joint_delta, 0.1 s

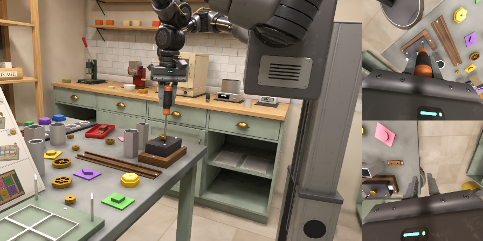R joints 107 45 -121 114 -68 4 -24, 471 -330 183, 0 0 -100, 0 -100 0, 24. L joints 108 -4 -106 115 -67 10 148, 378 -11 222, 0 0 -100, 87 50 0, 29. Torso joints 877. Base. Camera 149 869 388, 19 -95 -24, -97 -21 7

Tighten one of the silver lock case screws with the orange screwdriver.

L491498494499501490499471 B500500500
